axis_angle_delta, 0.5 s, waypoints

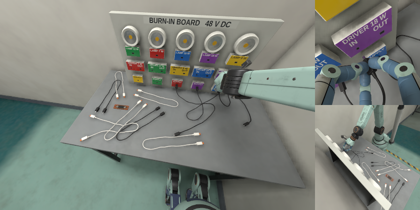R 542 -35 956, 76 -24 -61, -64 -47 -61, 5, tips 0 -6 143, 13 3 145, -11 2 145. Base. Head 10 54. Camera 74 223 1323, 58 10 -80, 17 -99 0

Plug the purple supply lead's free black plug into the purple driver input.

position: 0.4 0.1 -0.3; rotation: -0.03 -1.00 0.00 2.5; gripper: 0.0; thumb: 0.0 0.8 -0.5; index: -2.2 -0.8 -1.3; middle: 2.0 -0.7 -1.2
base: 0.0 0.0 0.0
